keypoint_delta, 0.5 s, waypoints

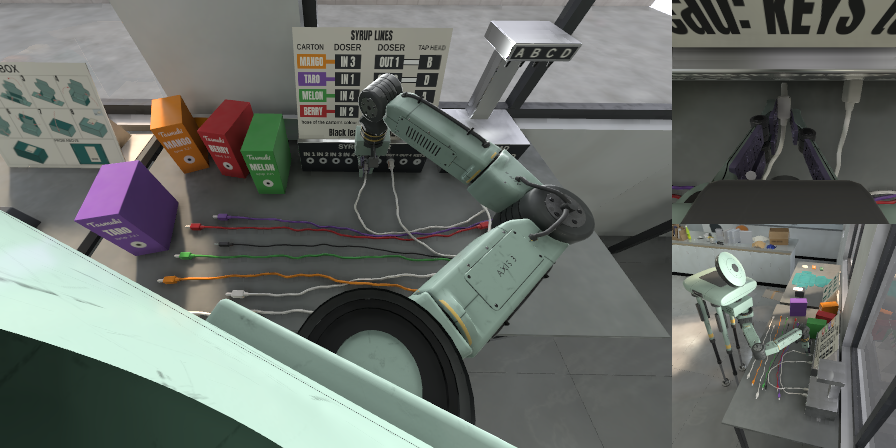R 93 486 522, 1 98 22, 100 0 -2, 15. Base. Head 24 57. Camera 550, 0 84 55, 100 0 0

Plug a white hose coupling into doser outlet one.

R500500512508500501496500501 B500500500 E501499
